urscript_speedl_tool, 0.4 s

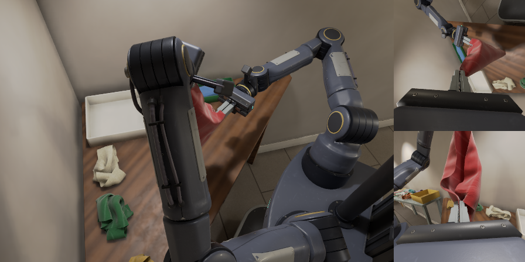R 86 627 551, -65 3 -76, -76 0 65, 2. L 2 401 455, 19 71 68, -34 70 -63, 2. Base. Camera 889, 3 78 62, 100 -4 0

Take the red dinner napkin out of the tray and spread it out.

speedl(in_tool([0.029, -0.008, -0.095, 0.08, -0.45, -0.04]), a=5) # right
rq_move(247) # right
speedl(in_tool([0.029, 0.034, 0.018, 0.00, 0.07, -0.65]), a=5) # left
rq_move(247) # left
set_base([0.000, 0.000, 0.000])
